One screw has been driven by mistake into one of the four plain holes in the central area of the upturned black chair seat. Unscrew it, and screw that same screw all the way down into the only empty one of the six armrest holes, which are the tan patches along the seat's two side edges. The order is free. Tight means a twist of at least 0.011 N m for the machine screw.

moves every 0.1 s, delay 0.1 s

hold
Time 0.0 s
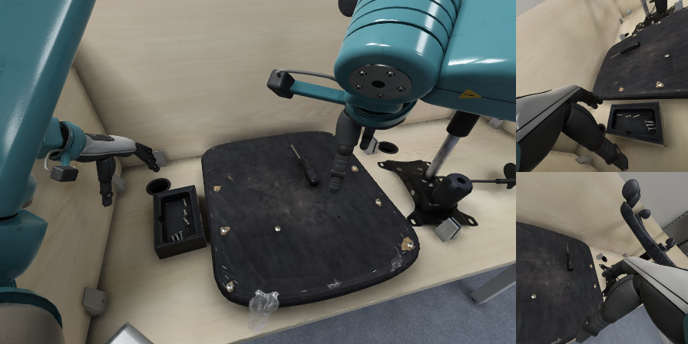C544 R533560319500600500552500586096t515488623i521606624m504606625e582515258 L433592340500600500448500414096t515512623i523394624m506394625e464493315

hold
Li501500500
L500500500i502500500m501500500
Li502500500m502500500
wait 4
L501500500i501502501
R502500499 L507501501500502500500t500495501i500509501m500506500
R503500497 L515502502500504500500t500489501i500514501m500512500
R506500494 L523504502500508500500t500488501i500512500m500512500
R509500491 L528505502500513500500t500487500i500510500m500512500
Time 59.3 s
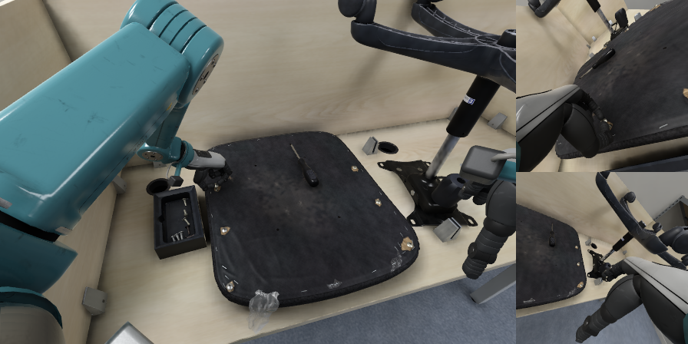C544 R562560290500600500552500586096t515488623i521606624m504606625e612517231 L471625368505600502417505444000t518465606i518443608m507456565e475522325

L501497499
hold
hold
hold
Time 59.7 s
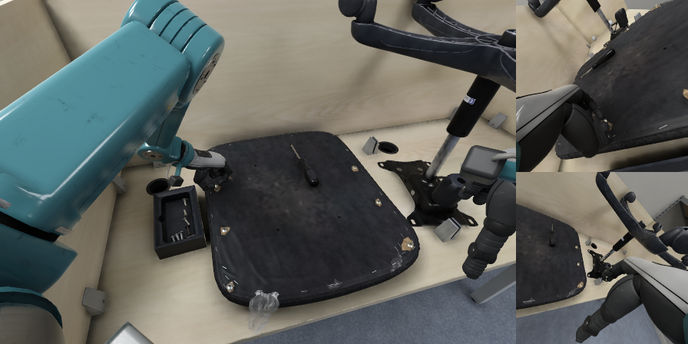C544 R562560290500600500552500586096t515488623i521606624m504606625e612517231 L471624368505600502417505444000t518465606i518443608m507456565e475522325

hold
hold
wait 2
L500501500
hold
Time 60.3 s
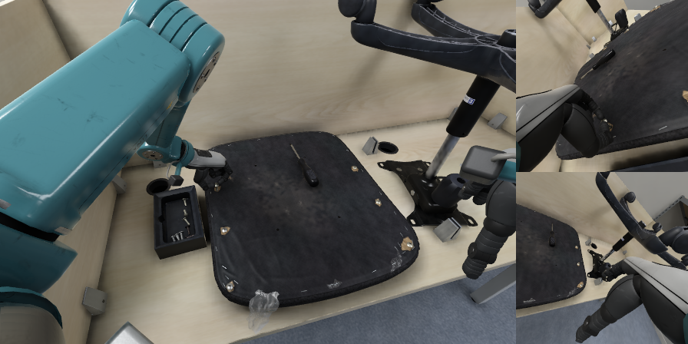C544 R562560290500600500552500586096t515488623i521606624m504606625e612517231 L471624368505600502417505444000t518465606i518443608m507456565e475522325

L500502500
hold
hold
L500502500
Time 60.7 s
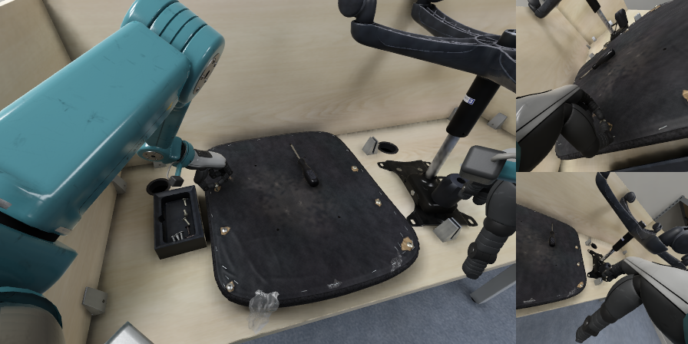C544 R562560290500600500552500586096t515488623i521606624m504606625e612517231 L471625368505600502417505444000t518465606i519444608m507456565e475522325

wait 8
L499501500
hold
L498501501
hold
hold
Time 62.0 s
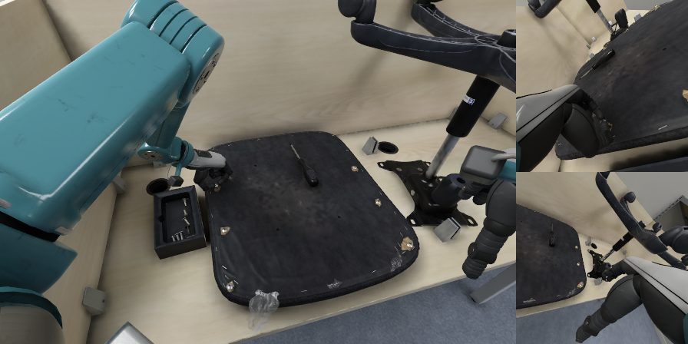C544 R562560290500600500552500586096t515488623i521606624m504606625e612517231 L471625368505600502417505444000t518465606i519444608m507456565e475522325

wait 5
L499500500
L500499500
L500498500
L500497500
L500498500499500499500
L500500500498500498500
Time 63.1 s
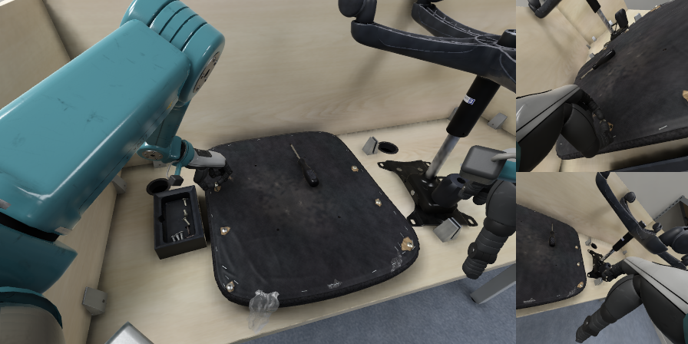C544 R562560290500600500552500586096t515488623i521606624m504606625e612517231 L471624368505600502417505444000t518465606i519444608m507456565e475522325

L500501500496500496500
L500500500496500495500
L500500500497500497500
L500500500
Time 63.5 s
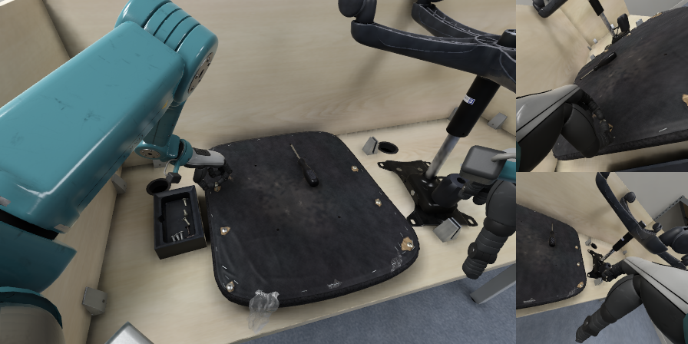C544 R562560290500600500552500586096t515488623i521606624m504606625e612517231 L471624368510599497418507443000t518465606i519444608m507456565e472523326

hold
hold
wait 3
L500500501499500499500
L500500501498500498500
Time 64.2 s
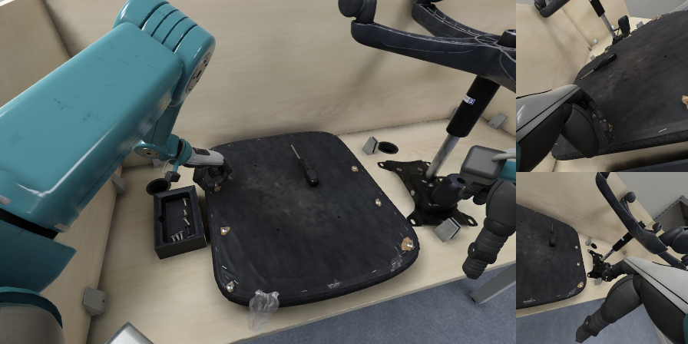C544 R562560290500600500552500586096t515488623i521606624m504606625e612517231 L471624368510599496418506444000t518465606i519444608m507456565e472523326

L500501500497500498500
L500501500497500498500
hold
hold
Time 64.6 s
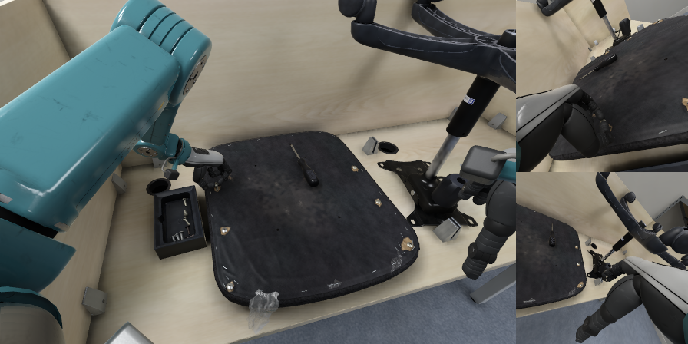C544 R562560290500600500552500586096t515488623i521606624m504606625e612517231 L471624368513599492418506443000t518465606i519444608m507456565e470524327

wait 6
L500501500
hold
L500501500
L500501500
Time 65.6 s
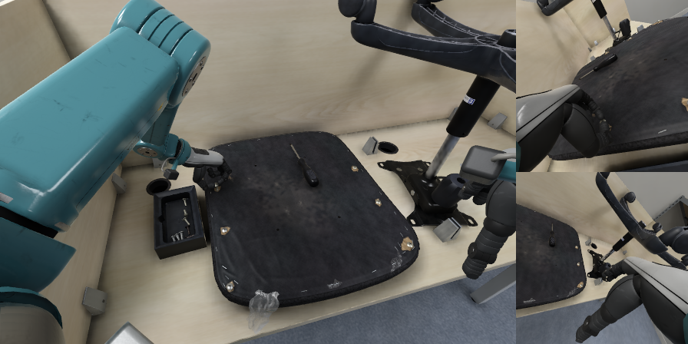C544 R562560290500600500552500586096t515488623i521606624m504606625e612517231 L471625368513599492418506443000t518465606i519444608m507456565e470524327

hold
hold
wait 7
L500501500
hold
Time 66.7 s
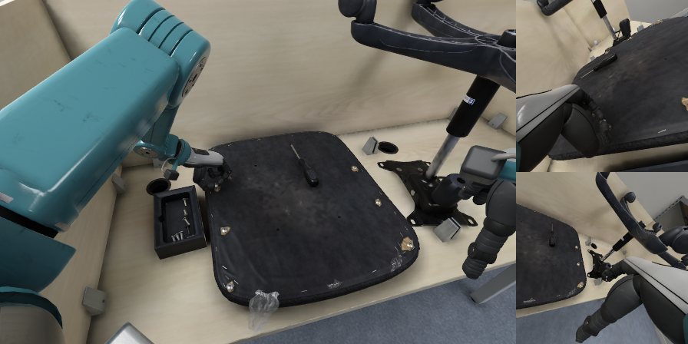C544 R562560290500600500552500586096t515488623i521606624m504606625e612517231 L471625368513599492418506443000t518465606i519444608m507456565e470524327

L500501500
hold
L500501500
hold
hold
L500502500
hold
L500500500
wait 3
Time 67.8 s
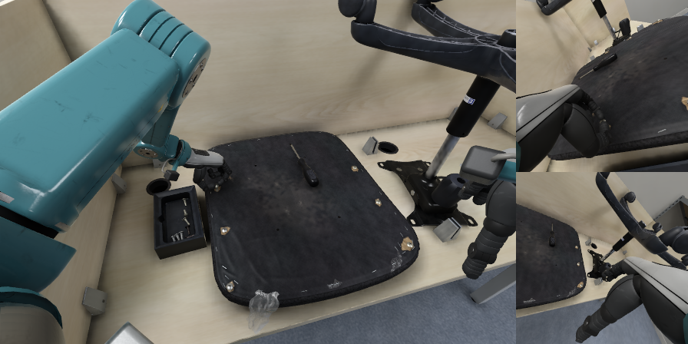C544 R562560290500600500552500586096t515488623i521606624m504606625e612517231 L471625368513599492418506443000t518465606i519444608m507456565e470525327

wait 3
L500501500500503500500t500496499i501503499
L500501501500515500500
L501501501500530500500m500500501
L501502500500540500500
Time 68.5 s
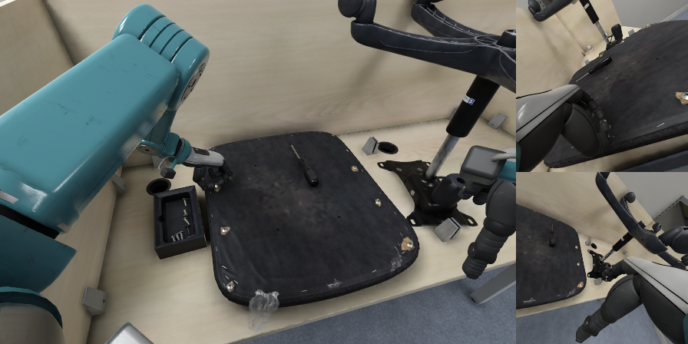C544 R562560290500600500552500586096t515488623i521606624m504606625e612517231 L471625368511599490407506463000t518465606i519444608m507456565e469528328

L501502501500545500500e494534504
L501502501500547500500
L501502501500547500500e492542500
L501501500500540500500
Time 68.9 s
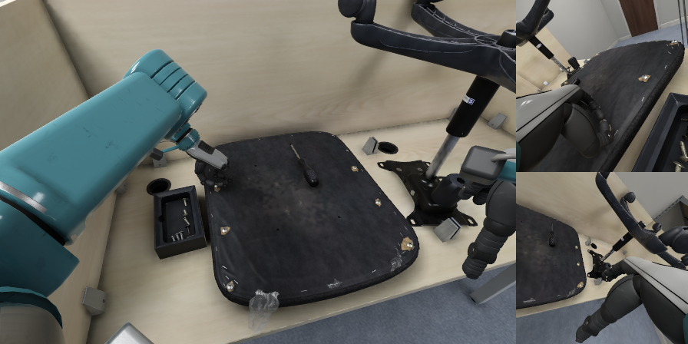C544 R562560290500600500552500586096t515488623i521606624m504606625e612517231 L471625368502599485404506528000t519465606i519443608m507456566e466543330

L501501500500531500500
L501501500500518499500
L500500500
L501500500500501500500
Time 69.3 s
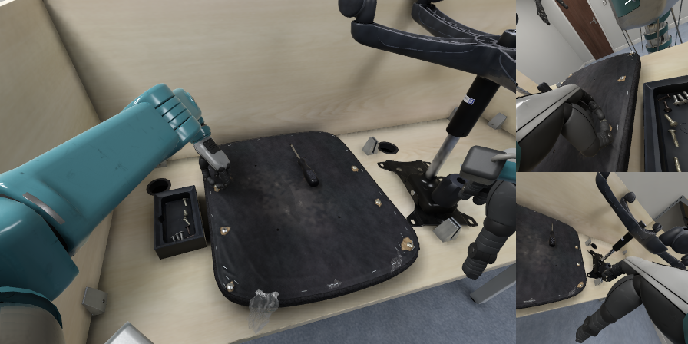C544 R562560290500600500552500586096t515488623i521606624m504606625e612517231 L471625368498599485417507555000t519465606i519443608m507456566e462550329

hold
hold
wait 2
Lt499498499i500502499
Lt500499500i500501500
